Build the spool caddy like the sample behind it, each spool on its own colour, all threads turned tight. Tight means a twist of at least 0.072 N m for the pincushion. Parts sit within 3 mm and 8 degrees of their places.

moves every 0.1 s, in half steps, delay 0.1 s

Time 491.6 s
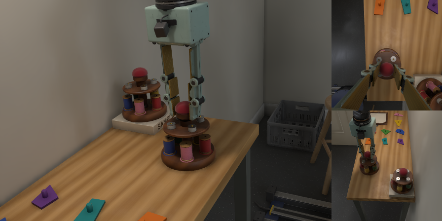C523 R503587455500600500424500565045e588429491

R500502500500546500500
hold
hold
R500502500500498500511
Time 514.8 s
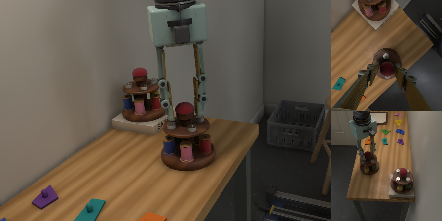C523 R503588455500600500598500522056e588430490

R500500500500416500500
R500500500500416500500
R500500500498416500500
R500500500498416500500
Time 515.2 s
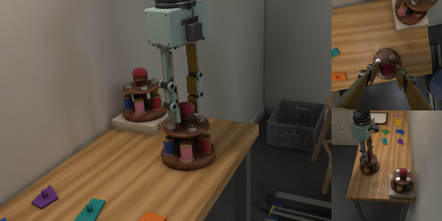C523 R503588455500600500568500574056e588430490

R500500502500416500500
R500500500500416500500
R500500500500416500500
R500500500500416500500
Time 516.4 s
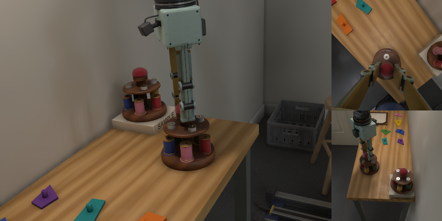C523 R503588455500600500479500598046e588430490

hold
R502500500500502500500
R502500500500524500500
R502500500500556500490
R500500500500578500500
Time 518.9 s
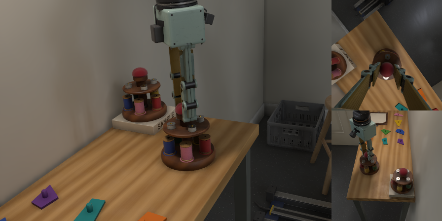C523 R503588455500600500522500402045e588429490

R496500498500584500500
R496500498500584500500
R496500498500584502500
R496500498500584502500
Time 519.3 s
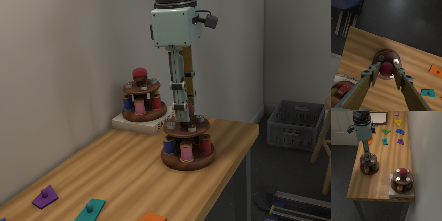C523 R503588455501600500462500407045e588430490

R496500500500584500500
R496500500500584500500
R496500500500584500500
R498500500500584500500
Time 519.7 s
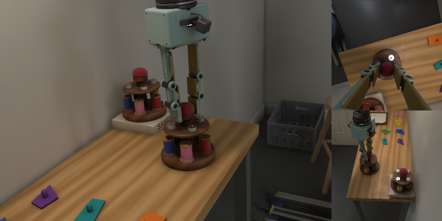C523 R503588455500600500416500445045e588430491

R498500500500584500500
R498500500500584500500
R498500502500584500500
R498500502500584500500
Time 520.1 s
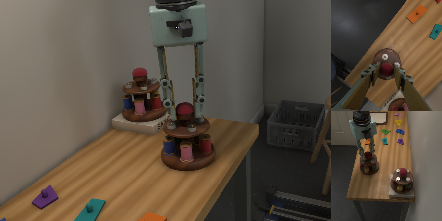C523 R503588455500600500400500503045e588430491

R498500502500584500500
R500500502500584500500
R500500502500584500500
R500500500500584500500
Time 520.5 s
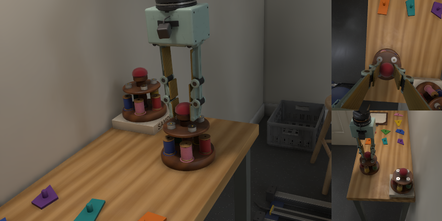C523 R503588455500600500419500559045e588430491

R500500500500560500500
R500500500500528500500
hold
hold
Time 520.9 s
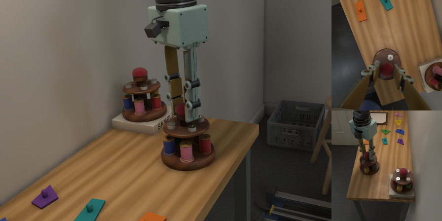C523 R503588455500600500444500583045e588430491

R500500500500500500511
hold
hold
hold
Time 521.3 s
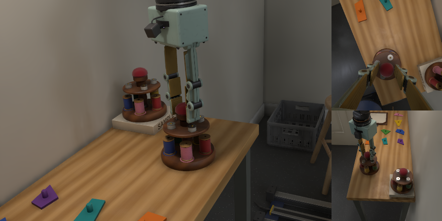C523 R503588455500600500444500583056e588430491

R500500500500498500500
R500500500500476500500
R500500500500444500500
R500500500500422500500
R500500500500414500500
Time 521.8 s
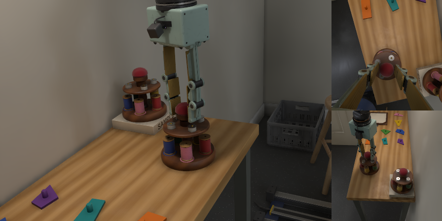C523 R503588455500600500430500572056e588430491

R500500500500414500500
R500500500500416500500
R500500500500416500500
R500500500500416500500
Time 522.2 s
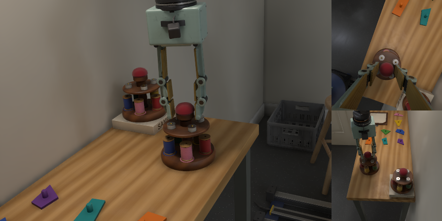C523 R503588455500600500402500519056e588430491

R500500500500416500500
R500500500500416500500
R500500500500416500500
R500500500500416500500
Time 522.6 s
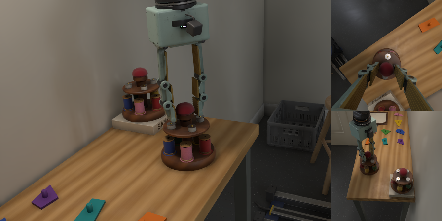C523 R503588455500600500408500460056e588430491

R500500500500416500500
R500500500500416500500
R500500500500416500500
R500500500500416500500
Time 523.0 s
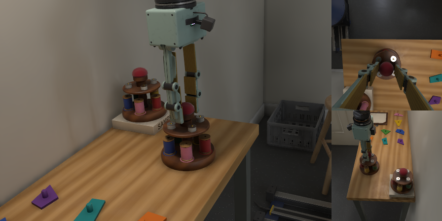C523 R503588455500600500448500415056e588430491

R500500500500416500500
R500500500500416500500
R500500500500416500500
R500500500500416500500
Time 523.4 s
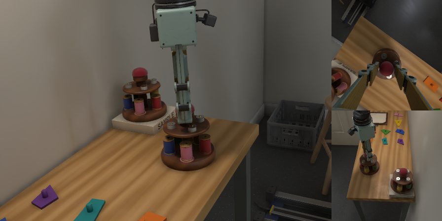C523 R503588455500600500505500400056e588430490

R500500500500416500500
R500500500500416500500
R502500500500416500500
R502500500500416500500
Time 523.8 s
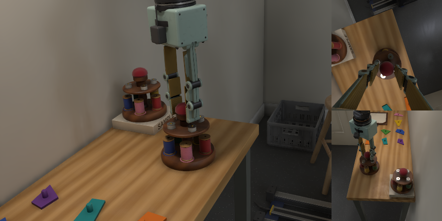C523 R503588455500600500561500421056e588430490

R500500500500416500500
R500500500500416500500
R500500502500416500500
R500500500500416500500
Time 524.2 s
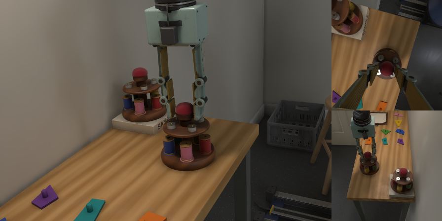C523 R503588455500600500595500470056e588430490

R500500500498416500500
R500500500500416500500
R500500502500416500500
R500500498500416500500
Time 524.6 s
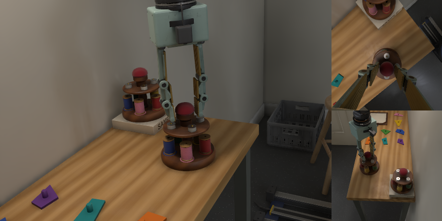C523 R503588455500600500596500529056e588430490

R500502500500416500500
R500500500500416500500
R500500500500416500500
R500500500498416500500
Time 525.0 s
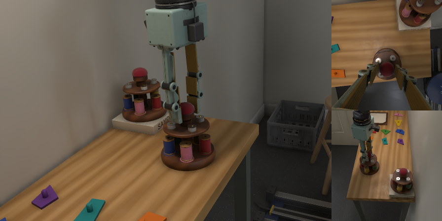C523 R503588455500600500562500578056e588430490

R500500500498416500500
R500500500500416500500
R500500500500416500500
R500500500500440500500
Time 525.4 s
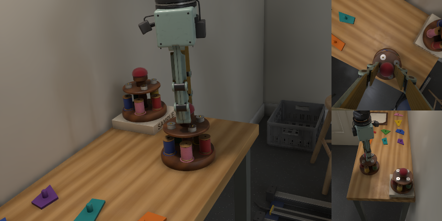C523 R503588455500600500507500600056e588430491

R498500502500472500500
hold
R500500500500500500482
hold
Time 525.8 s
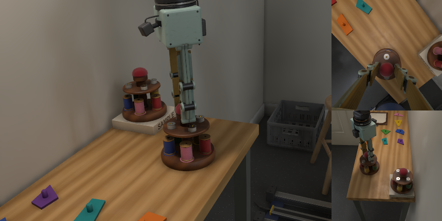C523 R503588455500600500479500598056e588430491

hold
hold
hold
hold
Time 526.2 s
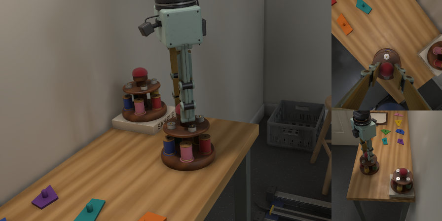C523 R503588455500600500479500598046e588430491

R500500500500502500500
R500500500500524500490
R500500500500556500500
R500500500500578500500
R500500500500584500500
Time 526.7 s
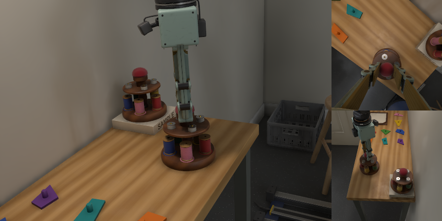C523 R503588455500600500505500600045e588430491

R500500498500584500500
R500500498500584500500
R500500498500584500500
R500500498500586500500
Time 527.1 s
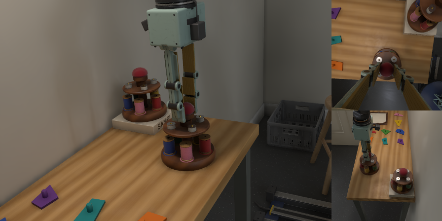C523 R503588455500600500561500579045e588430491

R500500498500584500500
R500500498500584500500
R500500498500584500500
R500500498500584500500
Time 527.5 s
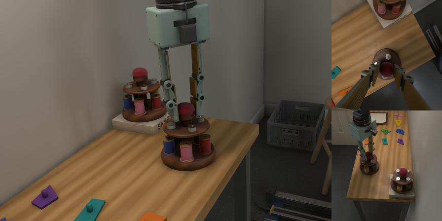C523 R503588455500600500595500530045e588430491

R500500498500584500500
R498500498500584500500
R498500498500584500500
R498500498500584500500
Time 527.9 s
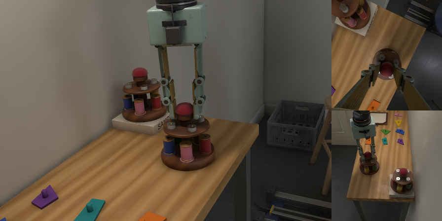C523 R503588455500600500596500471045e588430491

R498500496500584500500
R498500498500584500500
R498500498500584500500
R498500498498584500500
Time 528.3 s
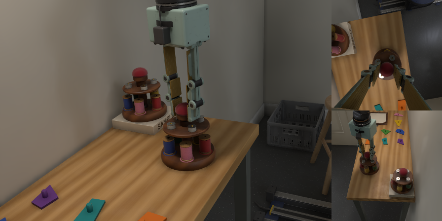C523 R503588455500600500562500422045e588430490

R498500498498584500500
R498500498500584500500
R498500498500584500500
R498500498500584500500
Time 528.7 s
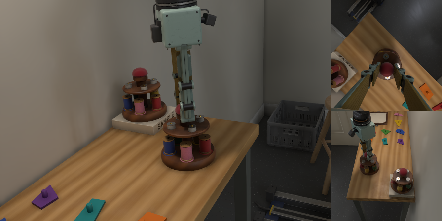C523 R503588455500600500507500400045e588430490

R498500498500584500500
R498500500500584500500
R498500500500584500500
R498500500500586500500
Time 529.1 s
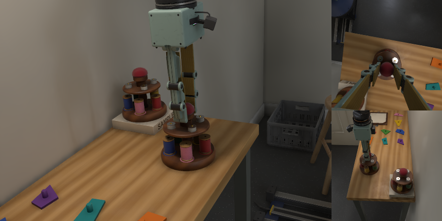C523 R503588455500600500449500414045e588430490

R498500500500586500500
R498500500500584500500
R498500500500584500500
R498500500500584500500
